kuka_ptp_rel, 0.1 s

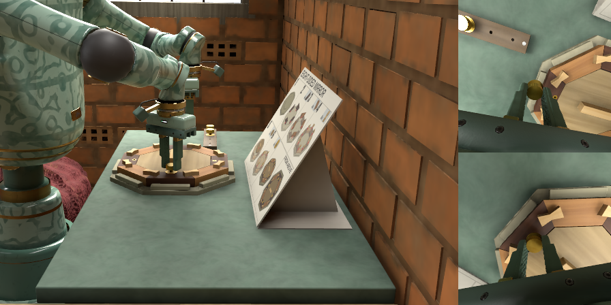R joints 79 20 -102 101 98 -92 49, 393 -48 880, 0 0 -100, -90 44 0, 24. L joints 51 48 -60 119 104 -121 115, 389 217 924, 0 0 -100, 22 -98 0, 24. Torso joints 376. Base. Camera 650 -1239 1284, -10 95 -29, 99 11 2

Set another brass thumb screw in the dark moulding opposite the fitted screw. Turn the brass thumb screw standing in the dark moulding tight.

R: PTP_REL {A1 0.57, A2 -0.24, A3 -0.68, A4 -0.09, A5 0.24, A6 0.51, A7 12.17}
R: GRIP(16.1)
L: PTP_REL {A1 0.75, A2 -0.90, A3 -1.22, A4 0.50, A5 0.15, A6 -0.34, A7 4.39}
L: GRIP(0.0)
